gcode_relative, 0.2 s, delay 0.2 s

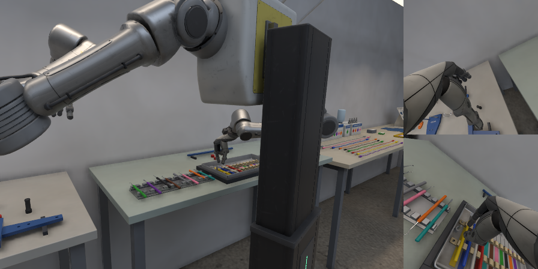R 313 -270 925, -1 1 -100, 97 -26 -1, 5, tips 16 36 134, 17 66 136, 6 47 80, -11 44 71. L 501 337 1174, 0 0 -100, -100 0 0, 104, tips 9 10 133, 25 -112 135, 6 -113 135, -11 -113 131. Base. Camera -341 658 1261, 63 -75 -18, -77 -64 2

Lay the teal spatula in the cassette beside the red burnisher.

T1 G91 G1 X2.2 Y11.6 Z0.9 A-0.2 B-0.3 C11.4 S4.8
